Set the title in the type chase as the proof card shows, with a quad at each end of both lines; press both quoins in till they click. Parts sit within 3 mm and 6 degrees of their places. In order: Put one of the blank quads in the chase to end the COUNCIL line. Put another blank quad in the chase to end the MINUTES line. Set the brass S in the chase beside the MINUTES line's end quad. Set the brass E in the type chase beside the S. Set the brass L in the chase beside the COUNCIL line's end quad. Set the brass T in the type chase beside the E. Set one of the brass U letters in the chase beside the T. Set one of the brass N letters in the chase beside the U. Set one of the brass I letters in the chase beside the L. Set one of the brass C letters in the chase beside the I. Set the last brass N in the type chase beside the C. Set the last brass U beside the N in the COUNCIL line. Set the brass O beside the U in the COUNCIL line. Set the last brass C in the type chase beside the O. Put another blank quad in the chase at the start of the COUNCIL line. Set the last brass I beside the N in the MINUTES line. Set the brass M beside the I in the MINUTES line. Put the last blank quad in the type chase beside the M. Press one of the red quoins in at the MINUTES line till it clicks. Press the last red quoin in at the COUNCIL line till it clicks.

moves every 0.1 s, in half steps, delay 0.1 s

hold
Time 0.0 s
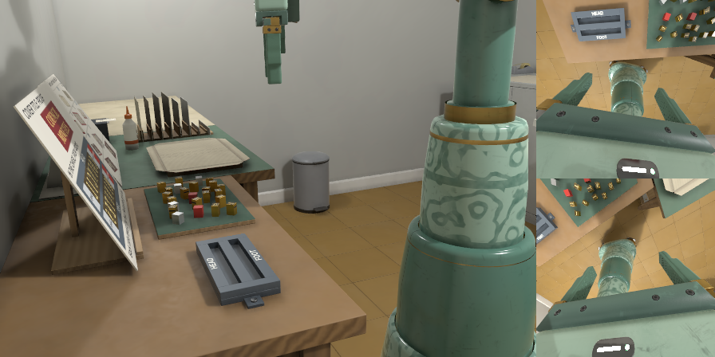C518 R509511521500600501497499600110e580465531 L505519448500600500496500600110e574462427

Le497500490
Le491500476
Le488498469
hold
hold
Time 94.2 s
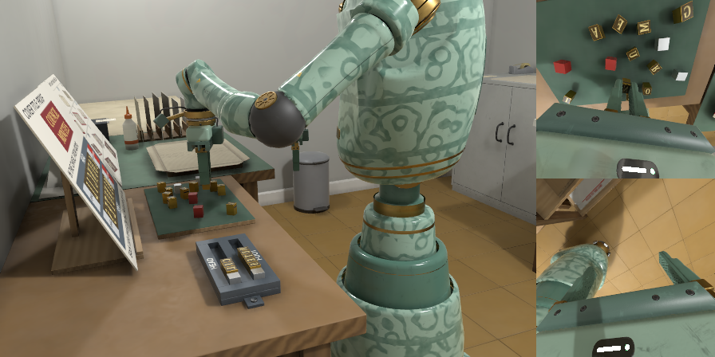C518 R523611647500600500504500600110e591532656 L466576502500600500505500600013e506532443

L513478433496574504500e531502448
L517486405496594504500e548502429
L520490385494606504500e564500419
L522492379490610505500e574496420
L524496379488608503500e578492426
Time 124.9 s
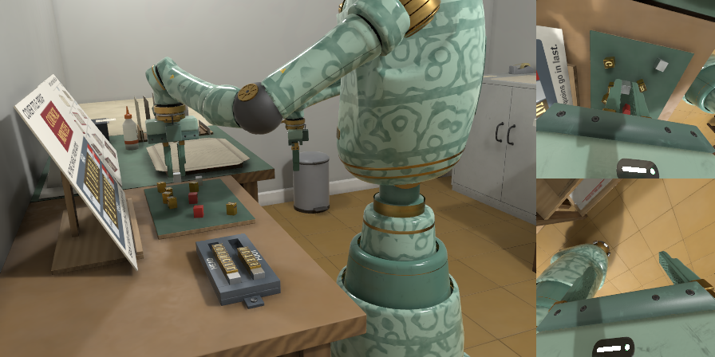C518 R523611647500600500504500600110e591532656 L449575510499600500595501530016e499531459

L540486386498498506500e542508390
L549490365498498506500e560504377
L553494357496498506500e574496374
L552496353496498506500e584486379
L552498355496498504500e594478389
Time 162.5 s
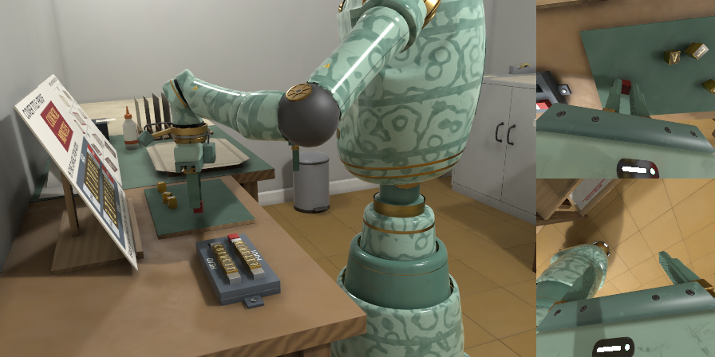C518 R523611647500600500504500600110e591531656 L464579474500600500499500600016e516527424

L512472467498536504500
L519480439494558506500
L526486417492574508500
L531490402490584509500e577478438
L535498394488588507500
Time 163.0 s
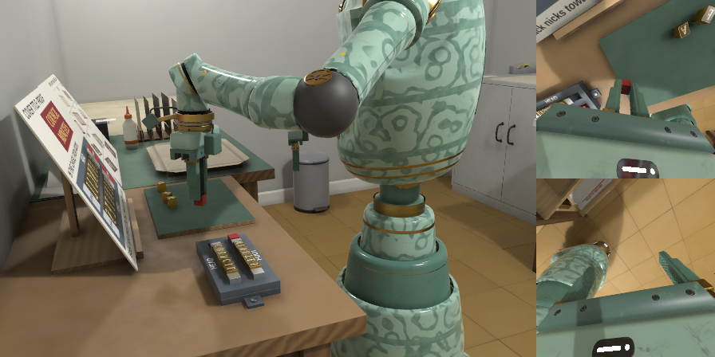C518 R523611647500600500504500600110e591531656 L469573459493600497546505589016e529522411

L533506396486588507500
L526512415486578507500
L519514435486564505500
L510510463490540503500
L505504484496518500500
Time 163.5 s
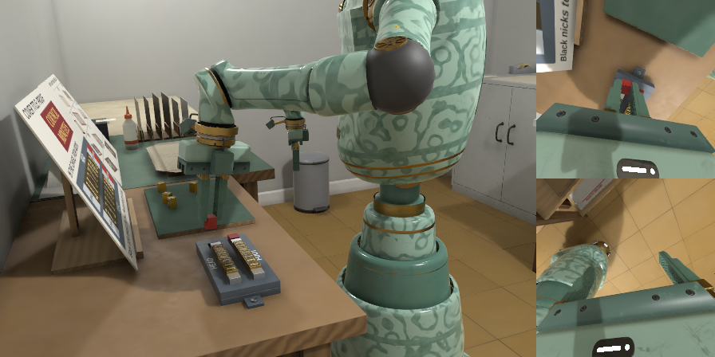C518 R523611647500600500504500600110e591531656 L476575436485599493591517537016e545512401

L502502496498506500500
hold
hold
hold
hold
L502512498502500500500
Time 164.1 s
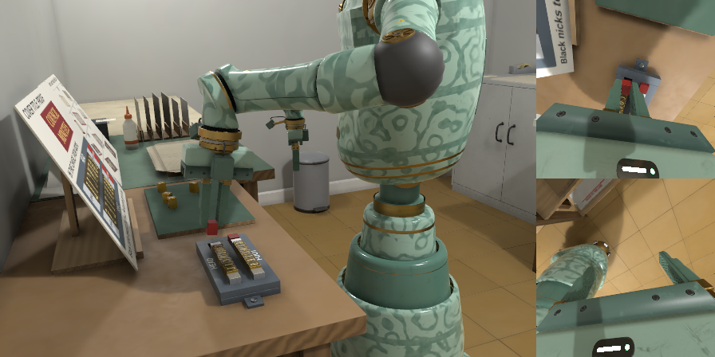C518 R523611647500600500504500600110e591531656 L476576435484598493593517532016e545512400

L502524496
L502520492502502502500
L504510492
L504506494500500500500
L502508500
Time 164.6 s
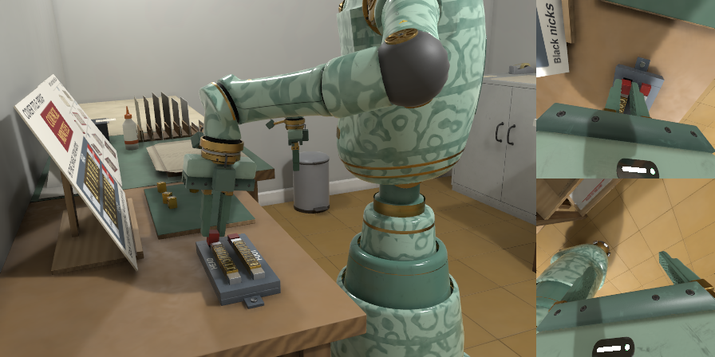C518 R523610647500600500504500600110e591531656 L477580434483598494593518532016e547512400

L504506502
L506504502500500498500
L502506500503500488500
L498510500509500476500
L498514502509500478500
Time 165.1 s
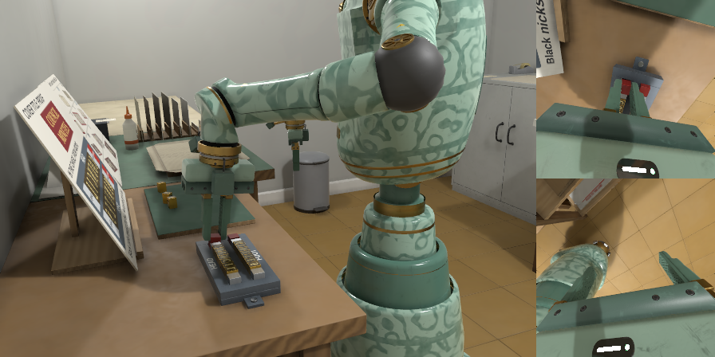C518 R523611647500600500504500600110e591531656 L477582434493600498594507533016e544515402

L498512502505500486500
L500504500502500492500
hold
hold
L500508500
L500512500
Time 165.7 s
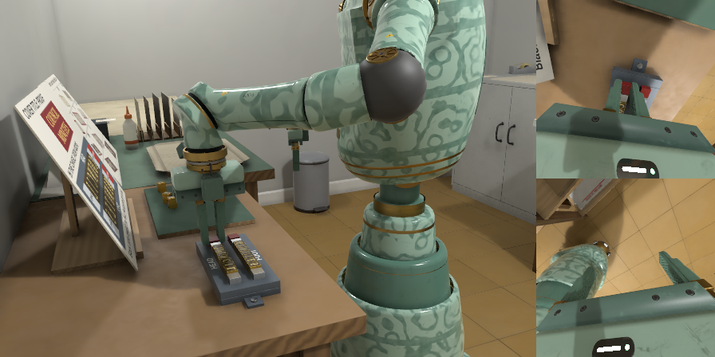C518 R523611647500600500504500600110e591531656 L477583434500600500595500533016e541517404

L500518500
L500524500
L500528500
L502530500
hold
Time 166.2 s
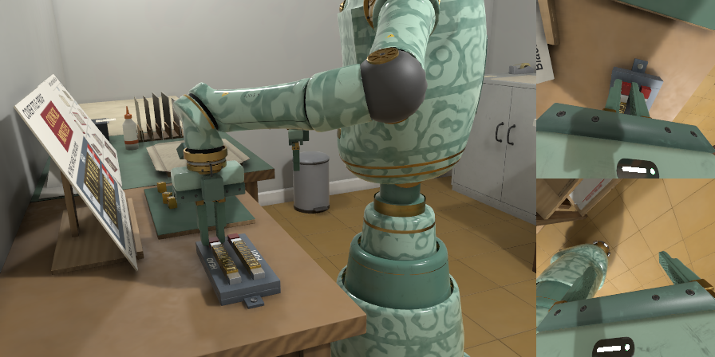C518 R523611647500600500504500600110e591531656 L477583434500600500595500533016e541518404

L502526500
L502514500
L502502500
L500496500
L500494500
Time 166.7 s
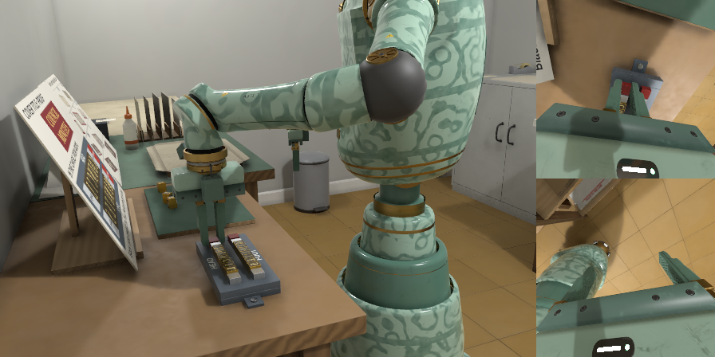C518 R523611647500600500504500600110e591531656 L477583434500600500595500533016e541517404

hold
hold
hold
L500494500500500500510
L500494500500500500508
hold
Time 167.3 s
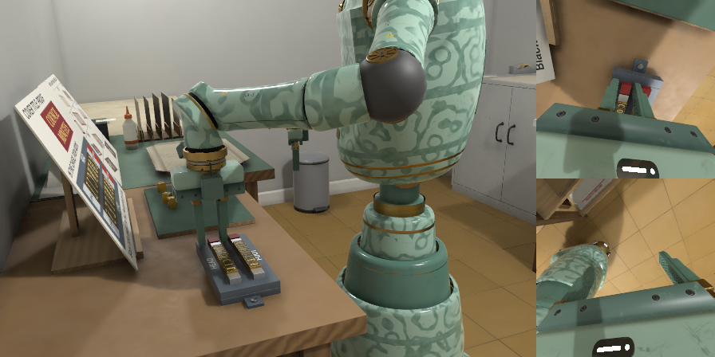C518 R523610647500600500504500600110e591531656 L476583434500600500595500533024e541517403

hold
L502494500
L502482500
L504470498
L506466494
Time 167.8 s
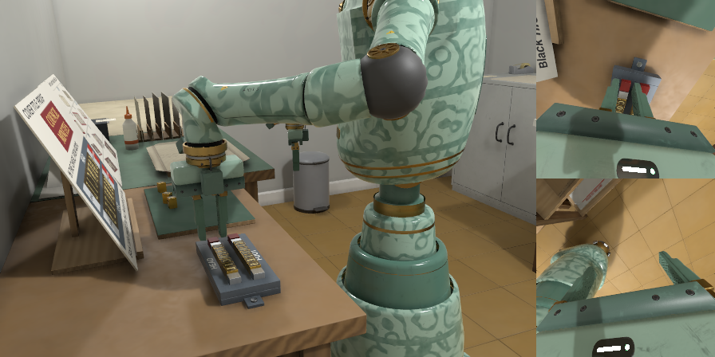C518 R523611647500600500504500600110e591531656 L477579434500600500595500533024e541515403

L511464489
L519464481
L525450475500500500540
L527424473500500500540
L525408477500500500540
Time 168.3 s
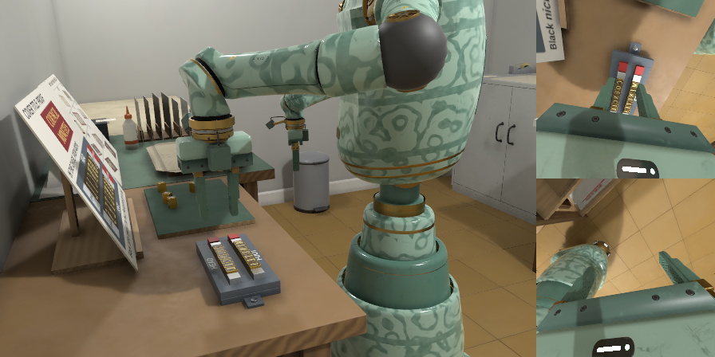C518 R523610647500600500504500600110e591531656 L482565429500600500595501533064e547502398

L521404481500500500540
L515426485500500498538
L506460494
L502486498
hold
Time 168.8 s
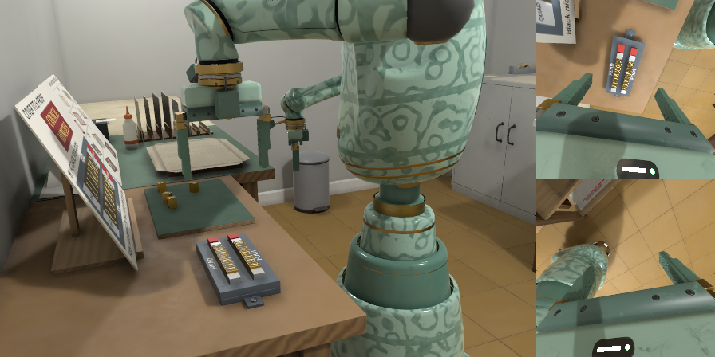C518 R523611647500600500504500600110e591531656 L485549426500600500595500533110e551493396

L500500500
hold
hold
hold
hold
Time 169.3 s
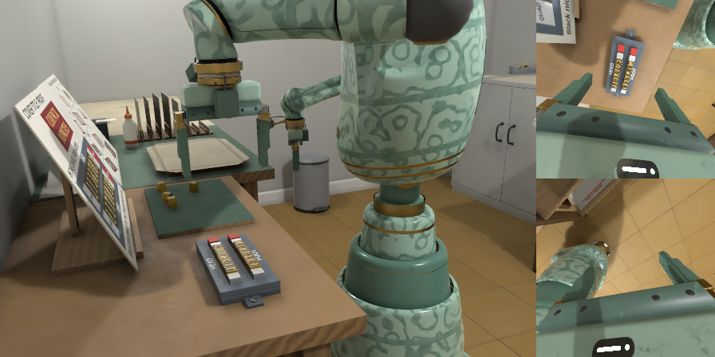C518 R523611647500600500504500600110e591531656 L485550426500600500595500533110e551493396

hold
hold
hold
hold
hold
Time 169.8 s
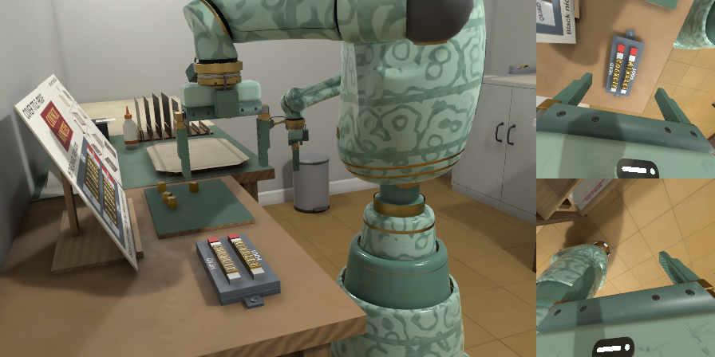C518 R523611647500600500504500600110e591531656 L485550426500600500595500533110e551493396

done
